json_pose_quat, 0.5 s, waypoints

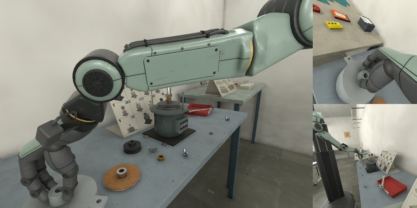R -298 662 100, 0 1 -100, -21 98 0, 27, tips 19 33 148, 31 77 149, 7 81 150, -14 52 67. Base. Camera -434 366 337, 88 42 -24, 42 -91 -4
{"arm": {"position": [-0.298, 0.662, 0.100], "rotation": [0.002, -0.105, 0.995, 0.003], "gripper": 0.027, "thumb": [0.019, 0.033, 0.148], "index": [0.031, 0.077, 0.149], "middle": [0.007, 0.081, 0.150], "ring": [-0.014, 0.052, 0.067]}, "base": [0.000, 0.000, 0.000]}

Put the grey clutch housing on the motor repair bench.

{"arm": {"position": [-0.297, 0.661, 0.099], "rotation": [0.002, -0.104, 0.995, 0.003], "gripper": 0.029, "thumb": [0.019, 0.032, 0.148], "index": [0.031, 0.079, 0.149], "middle": [0.007, 0.082, 0.150]}}
